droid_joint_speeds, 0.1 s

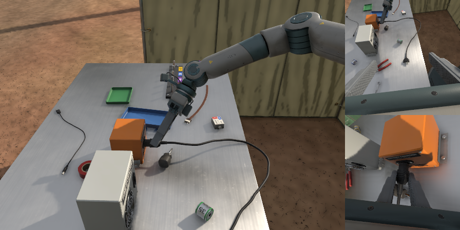R joints 71 80 -95 79 -36 40 -17, 627 -565 54, 56 51 -66, -9 -75 -65, 28. L joints 72 35 -40 108 -69 87 -21, 536 53 364, -11 -76 -64, -99 11 4, 128. Torso joints 731. Camera 609 131 630, -4 -83 -56, -100 7 -2

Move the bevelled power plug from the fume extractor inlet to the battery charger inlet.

[0.00, -0.06, 0.01, -0.10, 0.01, 0.04, -0.01, 1.00, 0.00, 0.00, 0.00, -0.01, 0.00, 0.00, -0.01, 0.00, 0.000]
